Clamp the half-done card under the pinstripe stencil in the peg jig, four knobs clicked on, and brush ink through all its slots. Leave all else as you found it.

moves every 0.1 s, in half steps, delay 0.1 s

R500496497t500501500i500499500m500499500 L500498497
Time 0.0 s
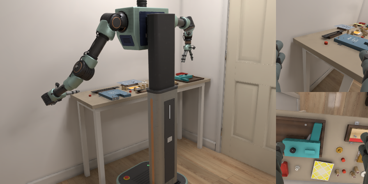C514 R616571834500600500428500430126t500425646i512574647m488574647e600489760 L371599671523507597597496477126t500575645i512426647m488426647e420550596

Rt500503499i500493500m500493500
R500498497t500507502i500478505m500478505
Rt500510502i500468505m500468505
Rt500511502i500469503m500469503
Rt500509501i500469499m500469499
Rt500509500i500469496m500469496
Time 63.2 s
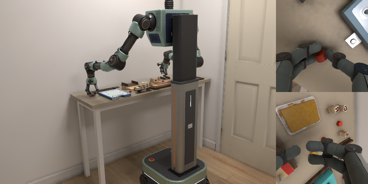C514 R554601831479581555472441576012t500457632i512486624m488486624e612562735 L402622732500600502598500481010t500514644i512490644m488484646e461551680

L500490494531494494500
L500490494531494494500
L500490494533494496500
L501492493533494496500
L503494494533494496500
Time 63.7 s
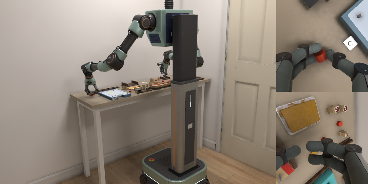C514 R554601831479581555472441576012t500457632i512486624m488486624e612562735 L402620732504595531599500486010t500514644i512491644m488484646e459548666

L501494496533494496500
L503496494533494496500
L503498494533494498500
L503500494533494498500
L503502494531494497500
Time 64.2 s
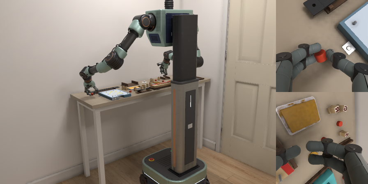C514 R554601831479581555472441576012t500457632i512486624m488486624e612562735 L402619731504581558600500492010t500514644i512491644m488484646e460544654

L501504496531494497500
L503506494533492498500
L503508494534492500500
L503510497531494500500
L503506500
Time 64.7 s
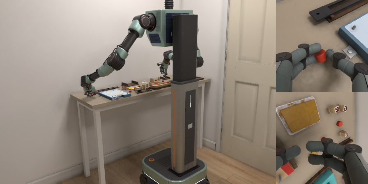C514 R554601831479581555472441576012t500457632i512486624m488486624e612562735 L402621730501560580600500499010t500514644i512491644m488484646e462545652

L501500501506498500500
Lm500508498
hold
hold
hold
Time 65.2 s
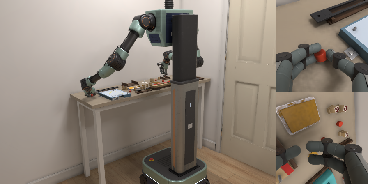C514 R554601831479581555472441576012t500457632i512486624m488486624e612562735 L402622730500556583600500500010t500514644i512491644m488484646e463546654

Lt500497499m500504499
Lt500499500m500500499
Lt500502500i500498500m500499500
Lt500503500i500497500m500497500
Lt500504500i500495500m500497500
Lt500508500i500489501m500492500
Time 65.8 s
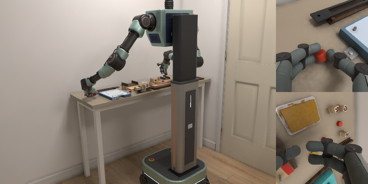C514 R554601831479581555472441576012t500457632i512486624m488486624e612562735 L402622730500556583600500500014t500516644i512489644m488482646e463546654

Lt500508501i500489502m500494500
Li500491502
Lt500503501i500495501
Lt500502500i500497500
Li500498500
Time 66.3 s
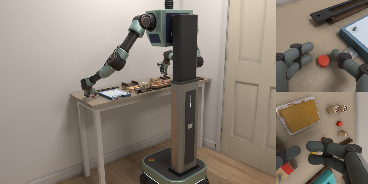C514 R554601831479581555472441576012t500457632i512486624m488486624e612562735 L402622730500556583600500500032t500525645i512477646m488475647e463546654

Lt500501500
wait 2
L503484497
L501472496499502501500
L500462497497504503500
L497458503494508503500
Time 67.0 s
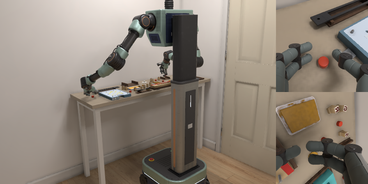C514 R554601831479581555472441576012t500457632i512486624m488486624e612562735 L401618730501557582600500499034t500526645i512475646m488475647e462545651

L494446509487514504500
L492436514480516506500
L493438513473516507500
L499446513469512509500
L503460508466506511500
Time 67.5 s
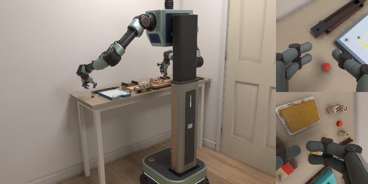C514 R554601831479581555472441576012t500457632i512486624m488486624e612562735 L399604732507571570599504486034t500526645i512475646m488475647e456537646

L507472504466502514500
L510484501466498514500
L513492501468494516500
L516498499470490519500
L517504494472486520500
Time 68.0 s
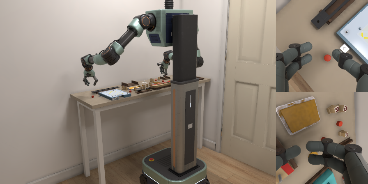C514 R554601831479581555472441576012t500457632i512486624m488486624e612562735 L401600733495589545598513485034t500526645i512475646m488475647e454535647

L520512489473482521500
L521520487477480523500
L523530483480480520500
L524538481485480516500
L518534484490486513500
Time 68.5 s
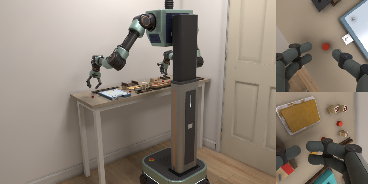C514 R554601831479581555472441576012t500457632i512486624m488486624e612562735 L406606729473594521596528498034t500526645i512475646m488475647e464545649

L513524490493490510500
L507514493
hold
L501498499
hold
L503498500499500499500
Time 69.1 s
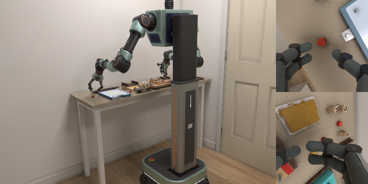C514 R554601831479581555472441576012t500457632i512486624m488486624e612562735 L408611727466593516594534502034t500526645i512475646m488475647e471550652

L500498500497500494500
L496500501496500490500
L490504504493500484500
L490506507490500479500
L487506507489500475500
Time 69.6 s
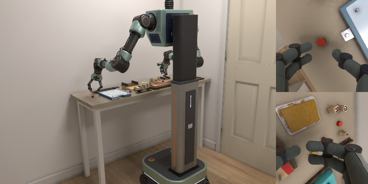C514 R554601831479581555472441576012t500457632i512486624m488486624e612562735 L407612727474596512596526501034t500526645i512475646m488475647e468551656

L487508507487500473500
L489506506487500476500
L492506506490500479500
L496512504494500486500
L499520501496500493500
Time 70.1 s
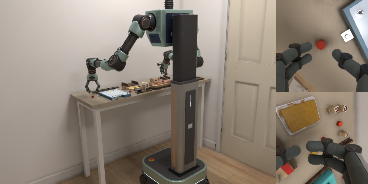C514 R554601831479581555472441576012t500457632i512486624m488486624e612562735 L403615729497600502600503500034t500526645i512475646m488475647e461550672

L501524499
L501524499
L501524499
L503522500
hold
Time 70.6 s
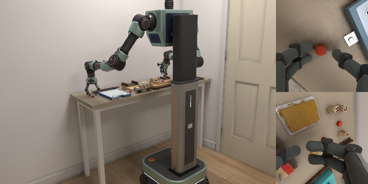C514 R554601831479581555472441576012t500457632i512486624m488486624e612562735 L403621729501600500600499500034t500526645i512475646m488475647e461551677

hold
L501498499
hold
Lt500496500i500503500m500504500
Lt500488500i500511500m500512500
L501500499t500494500i500505500m500505500
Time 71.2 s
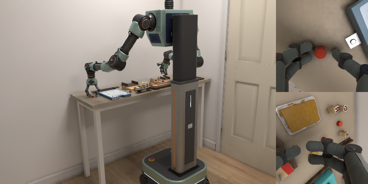C514 R554601831479581555472441576012t500457632i512486624m488486624e612562735 L403623729500600500600500500033t500525645i512476646m488476647e462551677

Lt500496499i500503499m500503499
Lt500497500i500502500m500503500
Lt500496500i500504500m500504500
Li500503501
Lt500499500i500499500m500501500
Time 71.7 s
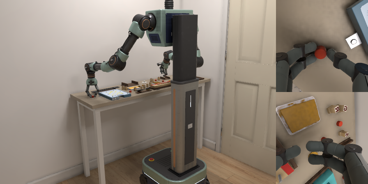C514 R554601831479581555472441576012t500457632i512486624m488486624e612562735 L403623729500600500600500500016t500516645i512483646m488484647e462551678

Lt500495498i500502499m500504499
Lt500490496i500506497m500507497
Lt500488495i500509497m500510496
L503494500
L503482500m500510497
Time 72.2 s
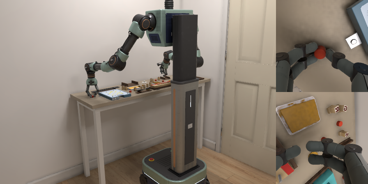C514 R554601831479581555472441576012t500457632i512486624m488486624e612562735 L403623729500600500600500500012t500514645i512485646m488485646e462551678

L501468499
L506458497503500506500
L511456494506500511500
L520454489510500518500
L527450487511500525500
